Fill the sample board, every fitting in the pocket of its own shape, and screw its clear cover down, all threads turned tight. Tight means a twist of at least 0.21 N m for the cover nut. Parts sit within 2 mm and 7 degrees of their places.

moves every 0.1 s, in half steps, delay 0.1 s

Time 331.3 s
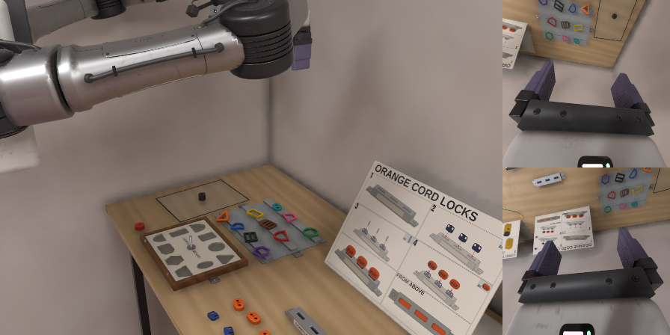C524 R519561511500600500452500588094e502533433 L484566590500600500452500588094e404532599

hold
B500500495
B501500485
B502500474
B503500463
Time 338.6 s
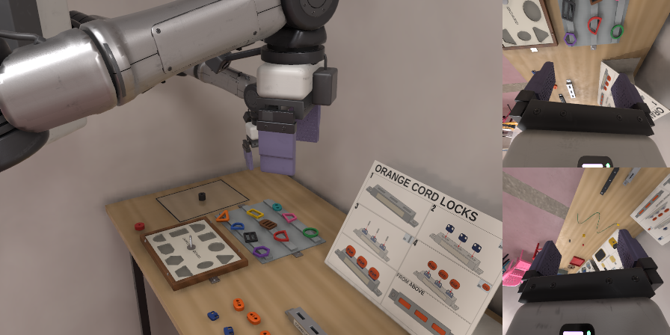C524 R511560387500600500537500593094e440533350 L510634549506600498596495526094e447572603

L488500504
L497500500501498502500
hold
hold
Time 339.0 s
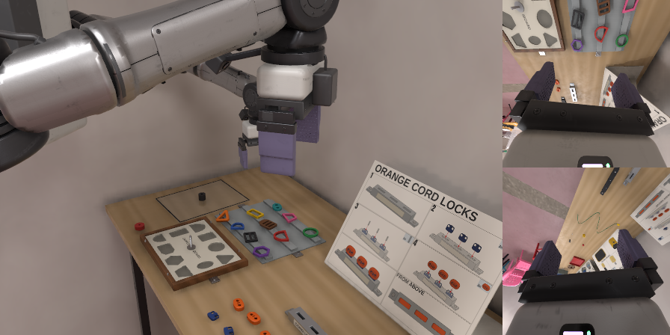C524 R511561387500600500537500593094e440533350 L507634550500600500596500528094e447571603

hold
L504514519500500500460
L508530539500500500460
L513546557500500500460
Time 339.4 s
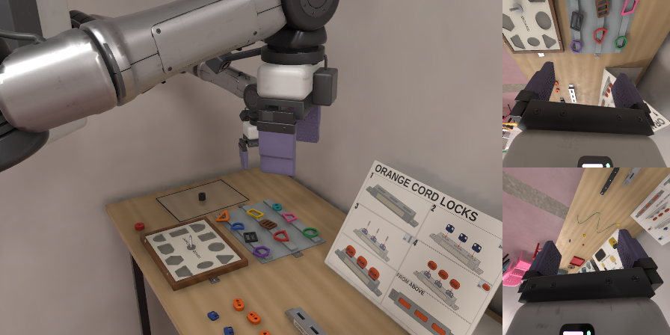C524 R511560387500600500537500593094e440533350 L507636552500600500596500528094e447570603

L517556569e481520501
L520562577500500500460
L520564579500500500463
L521564581
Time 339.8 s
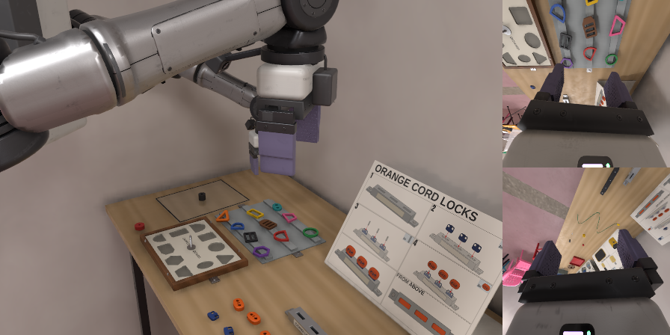C524 R511561387500600500537500593094e440533350 L511648567500600500596501528062e444574604

L520564579
L520564579
L518566578
L517572569
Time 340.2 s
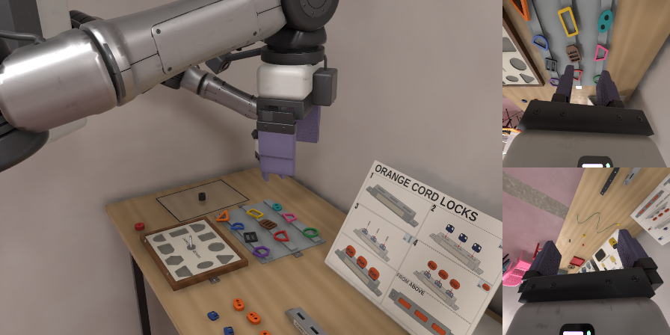C524 R511561387500600500537500593094e440533350 L515662585499600499596501528039e443581601

L515578558
L511584543
L508584529
L505572514
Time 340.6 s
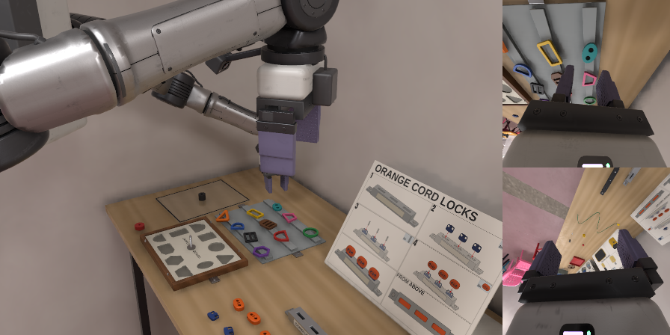C524 R511561388500600500537500593094e440533350 L518679596499600499596501528039e445593594

L503554505
L503532500
L502516499
L500508500
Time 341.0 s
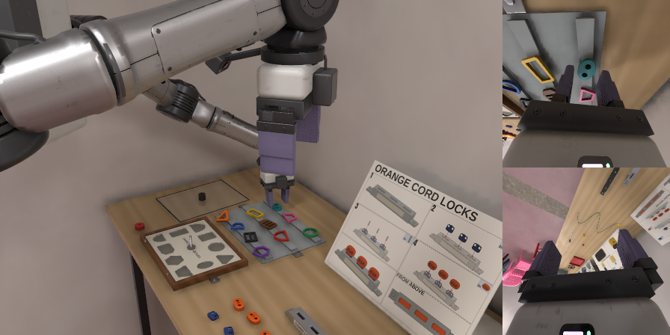C524 R511560387500600500537500593094e440533350 L519689597500600500596500528039e449601587

hold
hold
L501500502
hold
hold
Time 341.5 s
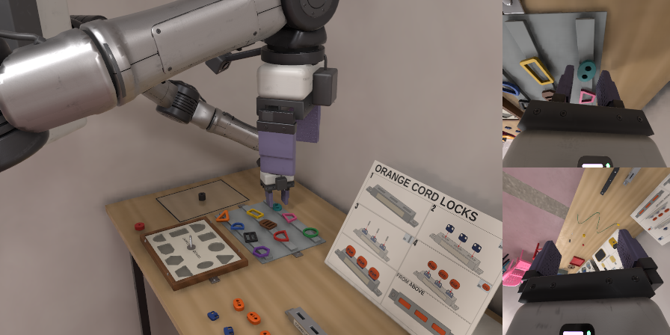C524 R511561387500600500537500593094e440533350 L519690598500600500596500528039e449602586

hold
L500510500500502500500
L500520500
L500518500500502500500
L500510500
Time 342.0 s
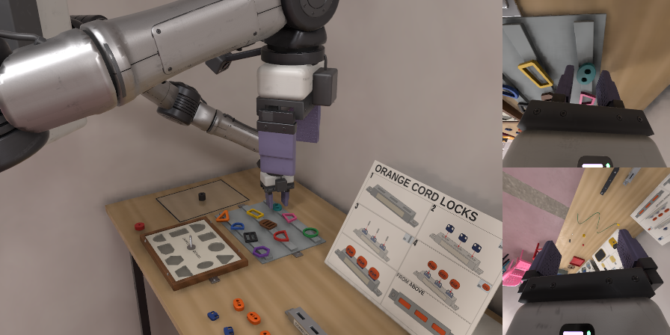C524 R511561387500600500537500593094e440533350 L519692598500600500596500527039e450603585

hold
hold
L500500500500500500487
hold
hold
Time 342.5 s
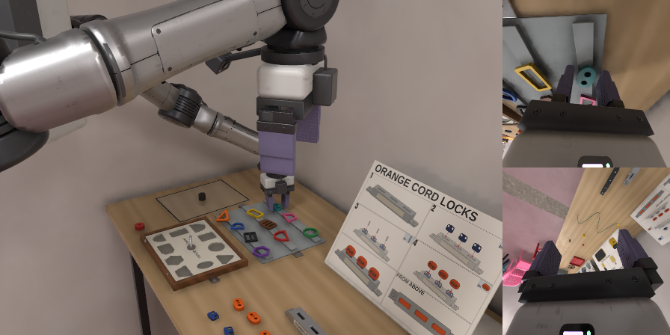C524 R511561387500600500537500593094e440533350 L519693598500600500596500527039e451604584

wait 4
L500500500500500500495
hold
hold
L500492500
L499482498500498500500
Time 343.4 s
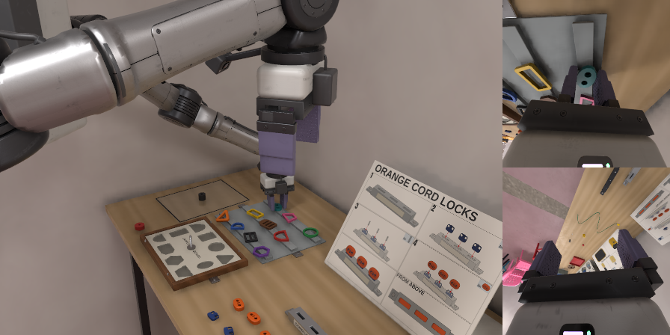C524 R511561387500600500537500593094e440533350 L519693598500600500596500527029e451604584

L490472485500488500500
L476466466500476500500
L458474441500458500500
L444488422498442501500
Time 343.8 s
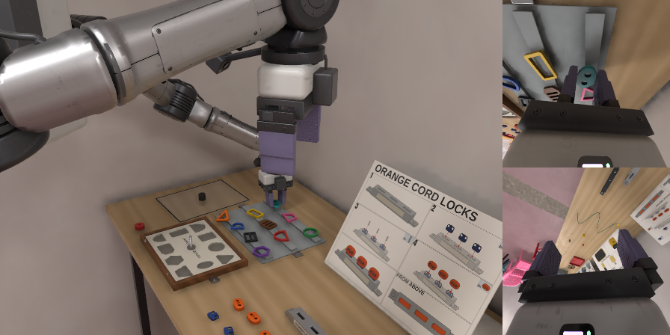C524 R511560387500600500537500593094e440533350 L516688594500600500594500535029e446600589

L438498409498434501500
L437502408498432501500
L437502408500434500500e445528495
L438502409500434500500
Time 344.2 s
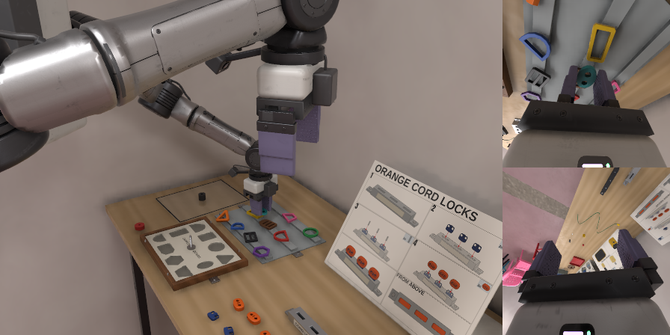C524 R511561387500600500537500593094e440533350 L504686576500600500568500573029e435600594

L440502408498432501500
L440500408498432501500
L438500409500434500500
L438502409500434500500
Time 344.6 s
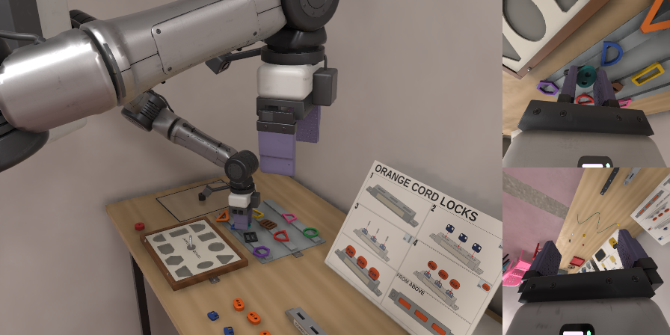C524 R511561387500600500537500593094e440533350 L491686557500600500525500597029e422609589

L438502409500434500500
L441500410500434500500
L440502412500434500500
L443506416500438500500
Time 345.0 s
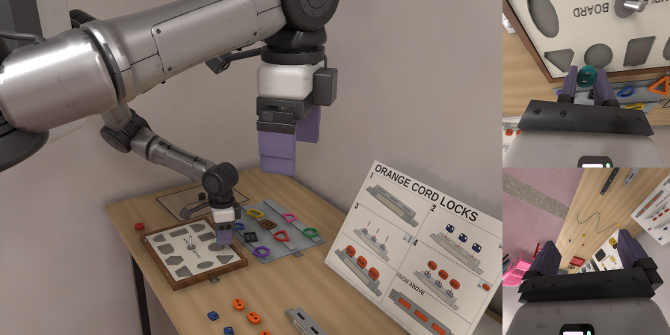C524 R511561387500600500537500593094e440533350 L477686537500600500476500597029e409621578

L455514434500452500500
L471520456500468500500
L486516480500484500500
L497510495
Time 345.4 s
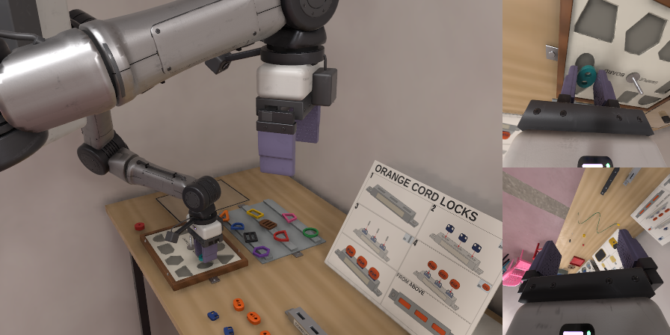C524 R511561387500600500537500593094e440533350 L467689523500600500443500582029e398629563

L500506500
L502504499
hold
L500502500
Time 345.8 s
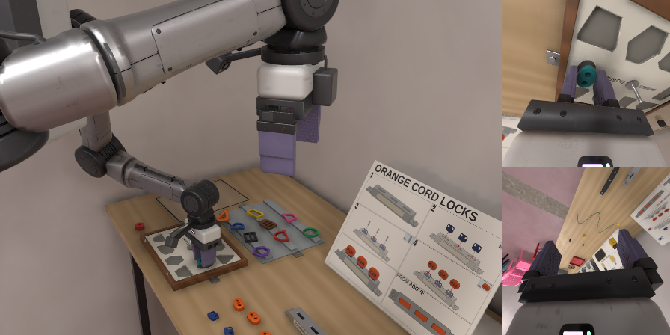C524 R511561387500600500537500593094e440533350 L467690522500600500441500581029e397629562

hold
hold
hold
L500504500
L499510498
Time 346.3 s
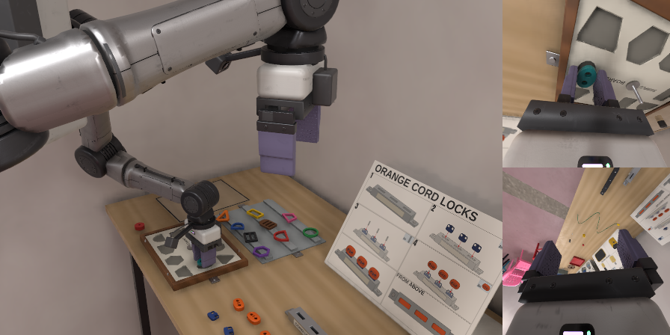C524 R511561387500600500537500593094e440533350 L467691522500600500441500581029e397629562

L500512497
L499510498
L500506500
L500502500498500501510
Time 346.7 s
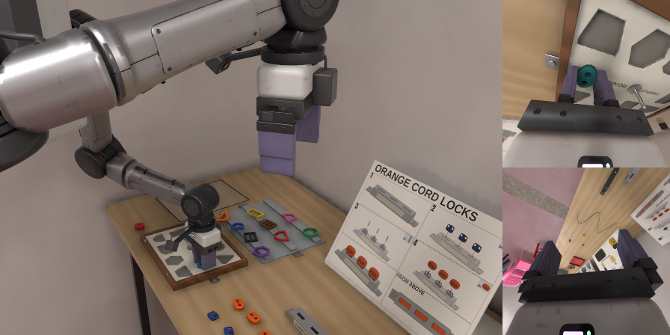C524 R511561387500600500537500593094e440533350 L467693522500600500441500581029e397630561

L500500500497500500503
L501500502
hold
hold
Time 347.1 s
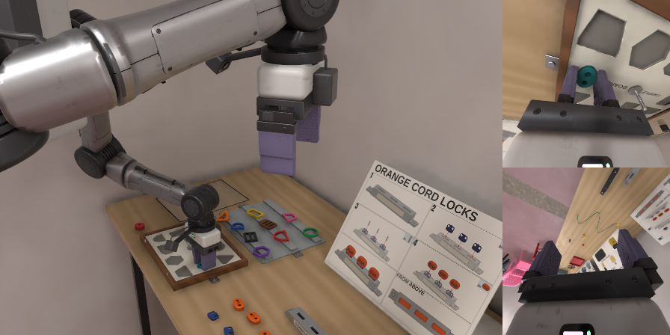C524 R511561387500600500537500593094e440533350 L467693522500600499441501581029e397630561

hold
hold
L500494500
L504486502500500500522
L520476511
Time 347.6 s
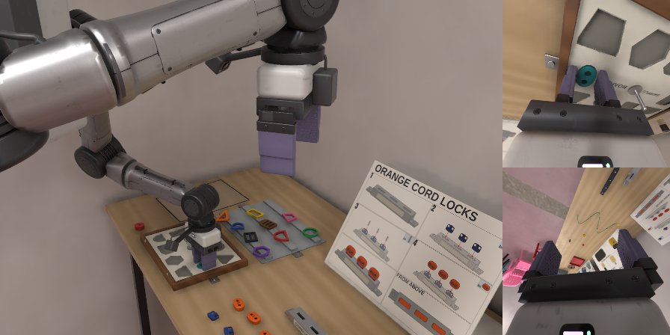C524 R511561387500600500537500593094e440533350 L467693522500600499441501581032e397630561

L541472520
L569478535
L588490545
L599496550
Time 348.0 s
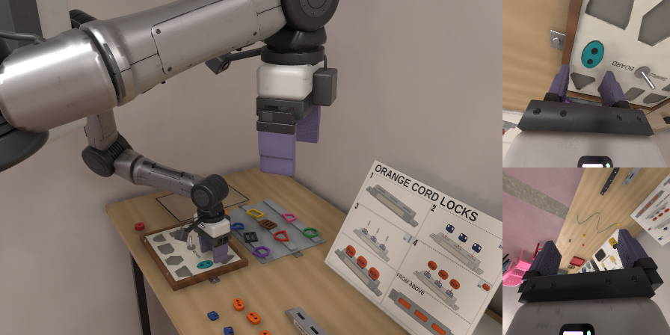C524 R511561387500600500537500593094e440533350 L475688526500600499441501581054e403629563

L601498549
L599500550
L599500550
L599500550
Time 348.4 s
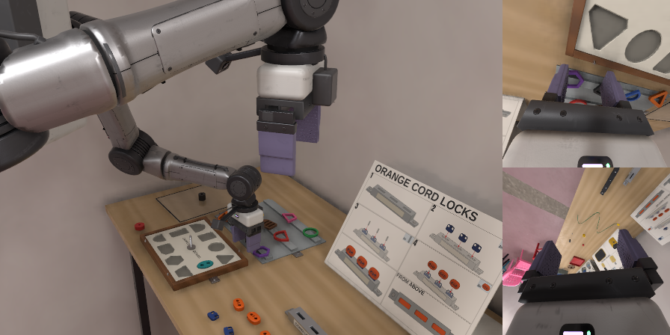C524 R511561387500600500537500593094e440533350 L497688537500600499441501581054e421629564

L600500547
L598498548
L598498548502498499500
L598500548
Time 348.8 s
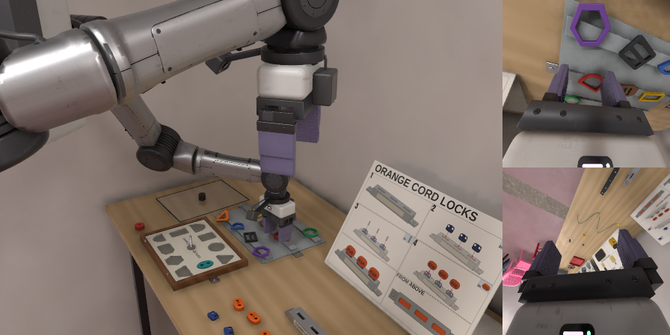C524 R511561387500600500537500593094e440533350 L518688547500600499441501581054e439626563

L594504546
L574510538
L549514524
L523514511
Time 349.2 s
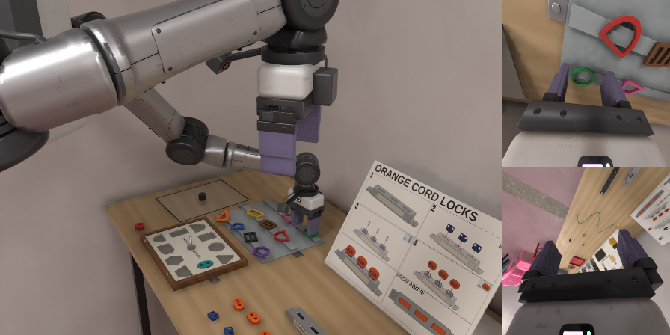C524 R511560387500600500537500593094e440533350 L537688557500600499440501580054e459620557

L507508503
hold
L499502498
hold
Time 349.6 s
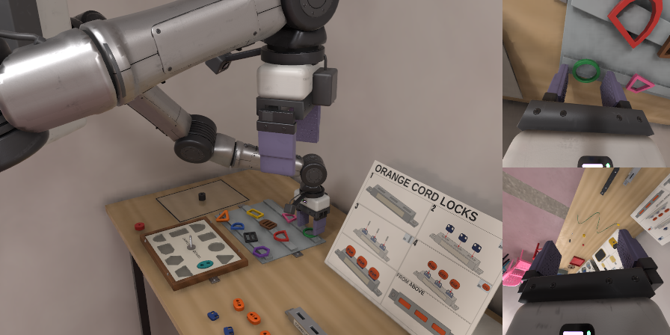C524 R511561387500600500537500593094e440533350 L540690558500600499440500580054e463618555

hold
hold
L500508500
L500516500
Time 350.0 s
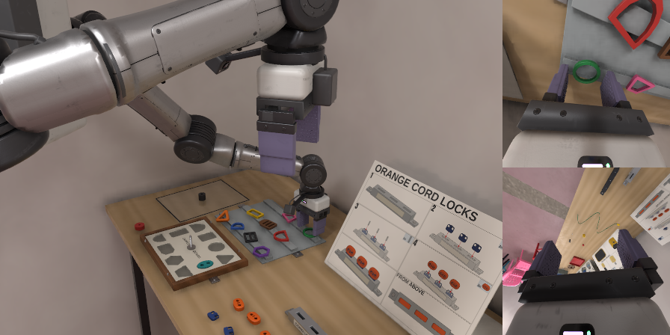C524 R511561387500600500537500593094e440533350 L540691558500600500440500580054e463618555

L499516498501500502500
L500510500
hold
hold
